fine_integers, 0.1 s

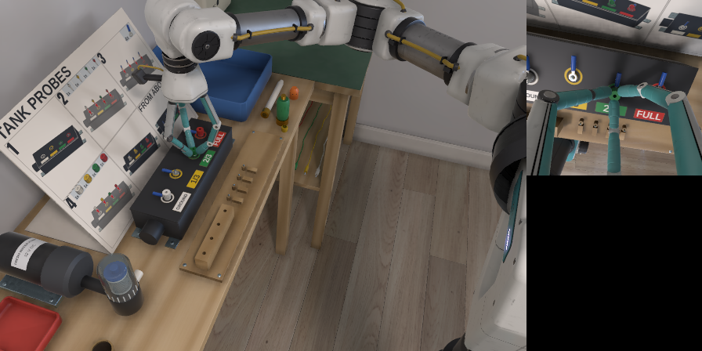R 632 -156 80, 0 0 -100, -19 -98 0, 10, tips 0 -11 199, 10 6 200, -10 6 199. Base. Camera 204 397 741, 29 -61 -73, -90 -44 1
63150,-15645,7966,31259,-3068,10,982,0,-1054,19904,1005,629,19952,-1010,555,19906,0,0,0

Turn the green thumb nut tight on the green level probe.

63120,-15689,8030,30856,5939,1,1159,0,-1254,19904,1105,589,19940,-1110,655,19906,-11,-2,-2
